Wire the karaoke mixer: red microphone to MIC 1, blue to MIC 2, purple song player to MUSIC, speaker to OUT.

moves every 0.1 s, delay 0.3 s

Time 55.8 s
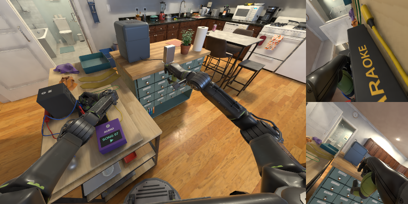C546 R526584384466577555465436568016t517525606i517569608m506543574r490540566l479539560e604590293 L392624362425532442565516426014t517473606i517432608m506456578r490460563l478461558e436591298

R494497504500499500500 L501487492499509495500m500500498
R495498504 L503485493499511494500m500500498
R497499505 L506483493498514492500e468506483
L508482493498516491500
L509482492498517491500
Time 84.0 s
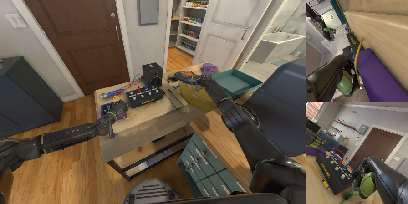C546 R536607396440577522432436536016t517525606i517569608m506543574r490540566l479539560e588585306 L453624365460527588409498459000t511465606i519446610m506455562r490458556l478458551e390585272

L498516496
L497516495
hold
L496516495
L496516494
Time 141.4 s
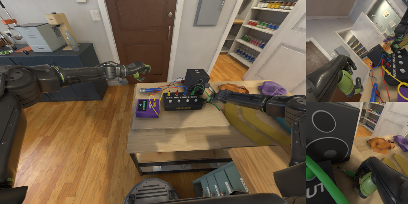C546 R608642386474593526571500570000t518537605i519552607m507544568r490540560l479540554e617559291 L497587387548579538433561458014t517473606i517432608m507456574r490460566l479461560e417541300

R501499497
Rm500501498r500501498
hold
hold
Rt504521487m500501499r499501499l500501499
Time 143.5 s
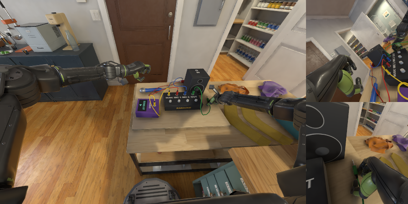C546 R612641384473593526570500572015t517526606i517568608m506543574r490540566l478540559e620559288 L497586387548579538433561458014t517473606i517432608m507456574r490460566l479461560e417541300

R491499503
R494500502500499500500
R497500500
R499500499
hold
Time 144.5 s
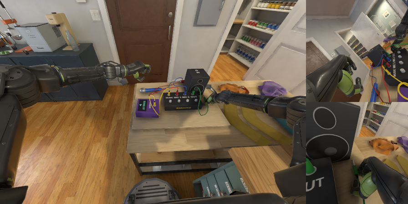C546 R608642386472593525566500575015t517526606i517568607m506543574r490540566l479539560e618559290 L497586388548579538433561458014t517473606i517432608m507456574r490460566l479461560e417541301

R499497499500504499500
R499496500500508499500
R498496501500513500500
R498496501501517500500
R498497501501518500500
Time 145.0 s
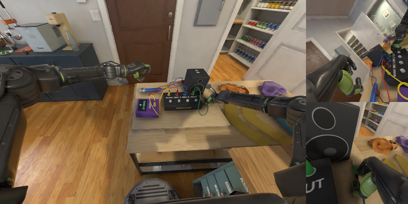C546 R608642386473593525568500574015t517526607i517568608m506543574r490540566l479539560e618559290 L497586388548579538433561458014t517473606i517432608m507456574r490460566l479461560e417541301

R498498502500519500500
R498499502500520500500
R497499502500519500500
R498499502500519499500e480501516
R498499502500518499500
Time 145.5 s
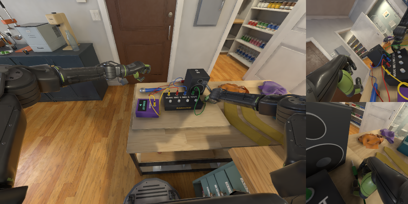C546 R608641388482593533588500547015t517526607i517568608m506543574r490540566l479539560e614561294 L497586387548579538433561458014t517473606i517432608m507456574r490460566l479461560e417541301

R498499502500515500500
R499501500499512500500
R500501499500507499500
R499500499
R499500499500500500500
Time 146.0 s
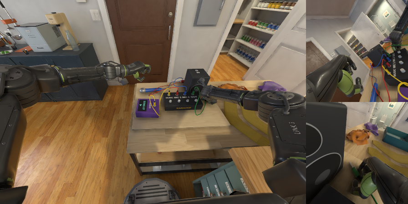C546 R608642389494593537599500516015t517526607i517568608m506543574r490540566l479539560e606563301 L497586387548579538433561458014t517473606i517432608m507456574r490460566l479461560e417541300

hold
Rt500500499
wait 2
R499497500501502500500t499500500
R499496501502505500500t499500501
R500496503503508500500
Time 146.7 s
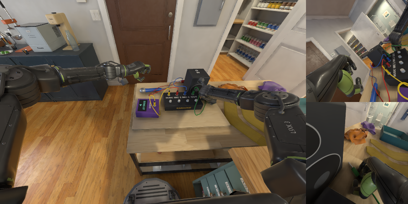C546 R608642390495593537599500512015t517526606i517568607m506543574r490540566l479539560e604564302 L497586387548579538433561458014t517473606i517432608m507456574r490460566l479461560e417541301

R501497503504509500500
R500499503504509500500
R500500502503507500500t501500500
R500500500502504500500
R499500499
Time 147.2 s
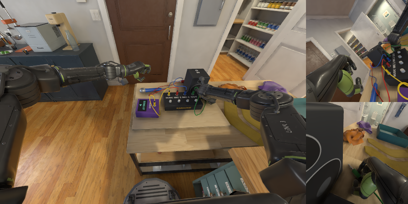C546 R608641391498592540600500504015t517526606i517568607m506543574r490540566l479539560e601565304 L497586387548579538433561458014t517473606i517432608m507456574r490460566l479461560e417541300

R499500499
hold
hold
hold
Rt499500500
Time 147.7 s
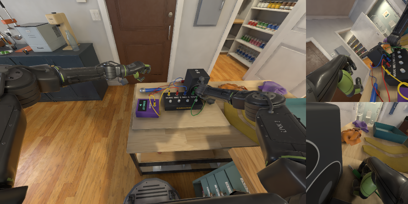C546 R608642392502590544600500495015t517526606i517568607m506543574r490540566l479539560e599566305 L497586387548579538433561458014t517473606i517432608m507456574r490460566l479461560e417541301

Rt500505500i501495500
R500500500
hold
Ri500495500
R500499499i500495500
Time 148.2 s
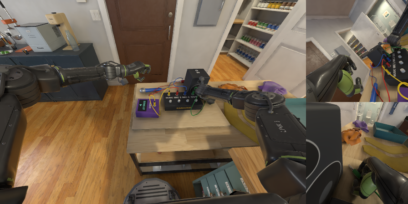C546 R608642392502590544600500495012t517528606i518566608m506543574r490540566l479539560e599566305 L497586388548579538433561458014t517473606i517432608m507456574r490460566l479461560e417541301

Rt500502500
Rt500499500i500499500
Rt500507497i501493496m500500499r500500499l500500499
Rt501514493i503486492m500500497r500500497l500500497
Rt502520489i504482488l501500497
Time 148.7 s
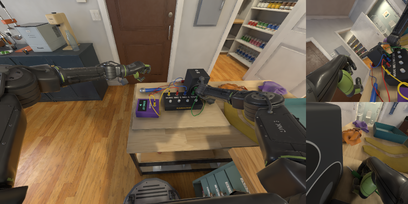C546 R608642393502590544600500495006t518531606i518561608m506543574r490540566l479539560e599566305 L497586387548579538433561458014t517473606i517432608m507456574r490460566l479461560e417541301

Rt502513494i502488493m500500497r500500497l501501497
Rt502510497i501490496m500500497r500500497l501501497
Rt502506498i501492497m500500497
Rt502507498m500500497r500500497l500500498
R500499499m500500497r500501497l500500498
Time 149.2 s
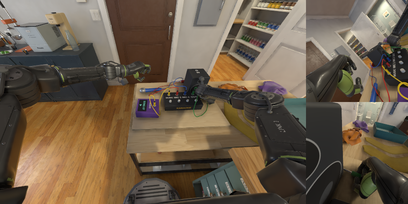C546 R608642392502590544600500495001t517535604i518558606m506543570r490540562l479539556e598567305 L497586387548579538433561458014t517473606i517432608m507456574r490460566l479461560e417541300

hold
Rt501508496i502491495m500500497r500501497l500501498
Rt501509496i502490495
R500497498t501507497i502491496m500501498r500501498
R500493496m500501498l500501499
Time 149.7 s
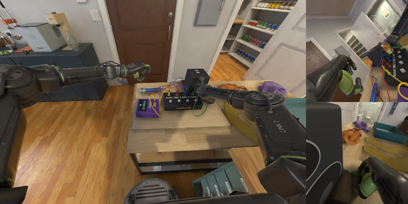C546 R609642393502590544600500495002t518534606i518559607m506543566r490541558l479540553e598567305 L497586387548579538433561458014t517473606i517432608m507456574r490460566l479461560e417541300

R501488493i501491495r499501499
R501480489500498499500m500501499r499501499
R502474487499495498500
R502471486498490496500
R502470487497485494500t501510496i502489494r500501500
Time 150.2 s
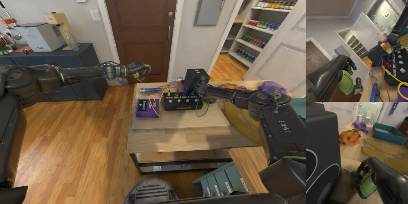C546 R609639390502590544600500496002t518534606i518559608m506544563r490542556l478542551e601565304 L497586387548579538433561458014t517473606i517432608m507456574r490460566l479461560e417541300

R502469488497483492500t502508496i502490494e521480485
R501469489497482492500i502491495e518479483
R500468489496483492500t502507497
R500468489496483492500
R499466492497483492500
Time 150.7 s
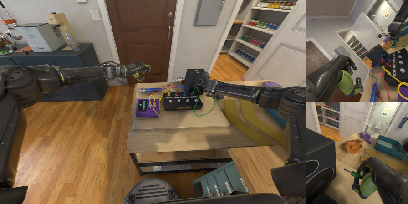C546 R610624384502592540598490520003t518534606i518558608m506545563r490543556l478542551e613555296 L497586387548579538433561458014t517473606i517432608m507456574r490460566l479461560e417541300

R499468492496484491500
R498469493496484491500
R497470495497484491500e509488486
R496470496497484490500
R495471497496484490500
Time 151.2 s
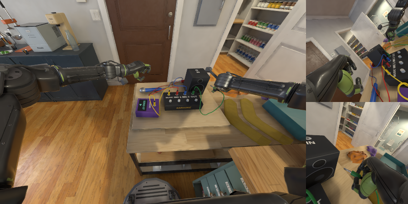C546 R610607379505594534584478550003t518534606i519558608m506545563r490543556l478542551e621546286 L497586388548579538433561458014t517473606i517432608m507456574r490460566l479461560e417540301

R495473498496484490500
R494474500497485489500
R494476501497485489500
R492477502497485489500
R492479504497486488500e497490501
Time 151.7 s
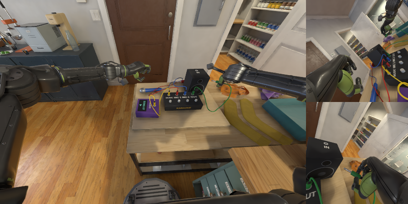C546 R609593378513595530560469574003t518534606i519558608m506545563r490543556l478542551e625542279 L497587388548579538433561458014t517473606i517432608m507456574r490460566l479461560e417541301

R491481506497486488500e495490504
R490483508497486488500e495491504
R489485509498486487500e493491507
R489486510498486487500e493494508
R489487512498486487500e493500510
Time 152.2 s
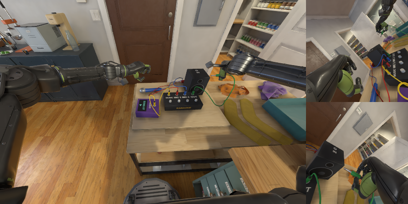C546 R605582381525592529530464588003t518534606i519558608m506545563r490543556l478542551e625537278 L497586388548579538433561458014t517473606i517432608m507456574r490460566l479461560e417541301

R489490514498487486500
R489492515499487486500t501508496i502490494
R487494516499487486500t501507497i502491495
R487495517499488486500t501508496i501490494
R488496519499488485500t501511495i501488493
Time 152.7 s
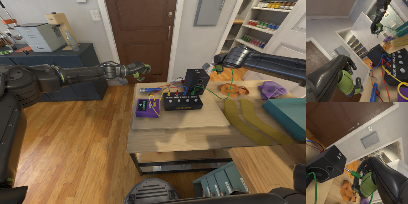C546 R600575388540585533497465594003t518534606i519558608m506545563r490543556l478542551e621535282 L497586388548579538433561458014t517473606i517432608m507456574r490460566l479461560e417541301

R489498520500488485500t501508496i501490494
R489499520500488485500t501511495i502489493
R489501520500489485500t502513494i503487492e485504516
R489502521501489485500t502515492i504485490e484506517
R490503522501489484500t502517491i504483489e483507517
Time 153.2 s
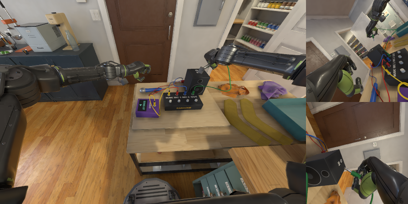C546 R595574400553573542467472590003t518534606i518558607m506545563r490543556l478542551e615533290 L497586387548579538433561458014t517473606i517432608m507456574r490460566l479461560e417541300

R492503522501489484500t502518490i504482488e482505516
R493504521501489484500e482506516
R494505521502489484500t502520489i504480487e485512514
R495506521502490485500e484515515
R498508523502491486500
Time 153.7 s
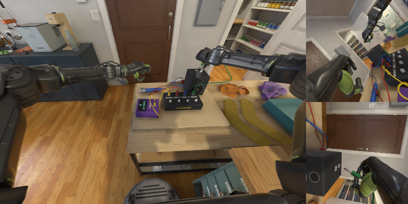C546 R591575411562558553445484582002t518534605i518558607m506545563r490543556l478542551e606535298 L497586387548579538433561458014t517473606i517432608m507456574r490460566l479461560e417541300

R500509526502493489500
R504510524502496494500
R507509519501499498500
R505504509
R501499501
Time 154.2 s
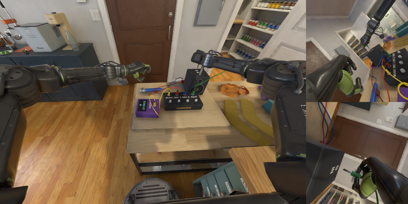C546 R590580427565538566429500570002t517535605i519558608m506545563r490543556l478542551e597541306 L497586387548579538433561458014t517473606i517432608m507456574r490460566l479461560e417541300

Rt503517492i503482488
Rt503513494i503486491m500500499r500501499l500501499
R499499498t502508497i501490494
Rr500500499
hold
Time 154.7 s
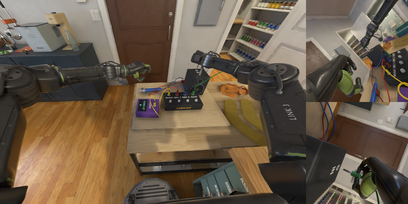C546 R593582431565538566429500570002t517535605i519558608m506545563r490543556l478542551e591545309 L497586387548579538433561458014t517473606i517432608m507456574r490460566l479461560e417541300

Rm500500501l501499501
hold
hold
hold
R498500495496500496500e496500501
R498502492493500492500e495498502
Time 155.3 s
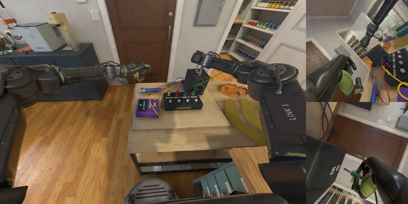C546 R593582431565538566429500570003t518534606i518558608m506545562r490543555l478542551e590545309 L497586387548579538433561458014t517473606i517432608m507456574r490460566l479461560e417541300

R497504493494500494500e496502502
R499505496
R500505498
R499504498
R499504497
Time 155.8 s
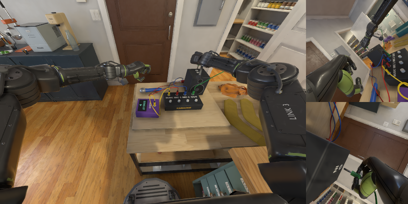C546 R592584429568538563429510570003t518534606i518558608m506545563r490543555l478542551e590544310 L497586387548579538433561458014t517473606i517432608m507456574r490460566l479461560e417541300

R499503497
R499503497
R499502498
R499501498
hold
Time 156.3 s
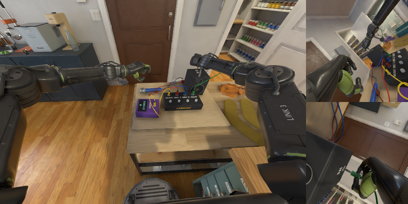C546 R592586429568538563429510570003t518534606i518558608m506545563r490543555l478542551e590546310 L497587387548579538433561458014t517473606i517432608m507456574r490460566l479461560e417541300

R499499497
hold
hold
hold
hold
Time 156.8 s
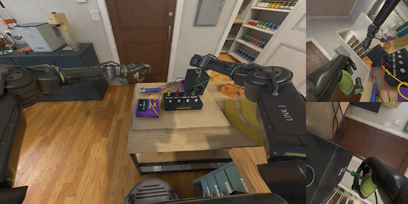C546 R592587429568538563429511570003t518534606i518558608m506545563r490543555l478542551e590547310 L497587387548579538433561458014t517473606i517432608m507456574r490460566l479461560e417541300

R499498497
R499498496
hold
hold
hold
hold
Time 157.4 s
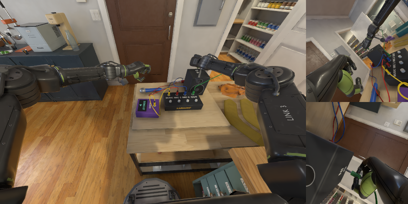C546 R592587429568538563429510570003t518534606i518558608m506545563r490543555l478542551e590547310 L497587387548579538433561458014t517473606i517432608m507456574r490460566l479461560e417541300

hold
R499501497
R499504497
R499505497
R499505498
R499507497t501512495i502488493
R500508497t502514493i503486491
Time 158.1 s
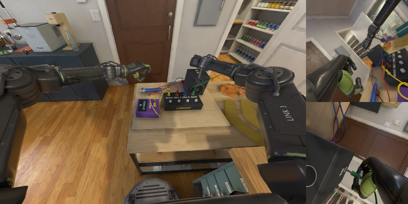C546 R592588429568538563429511570003t519534606i518558608m506545563r490543555l478542551e590548310 L497586387548579538433561458014t517473606i517432608m507456574r490460566l479461560e417541300

R500510497t503516492i504484490
R500512498t503517491i504482488
R501514497t504519490i505481487
R501516497t504520490i505480486
R502518496t503520488
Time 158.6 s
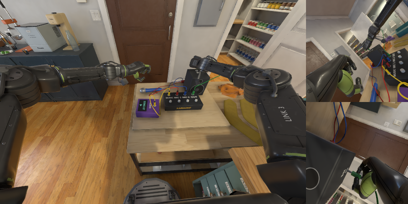C546 R592589430568537563429510570002t517534606i518558608m506545563r490543555l478542551e591549310 L497586388548579538433561458014t517473606i517432608m507456574r490460566l479461560e417541301

R502519496
R501518496
R500518496
R500519496
R500520496
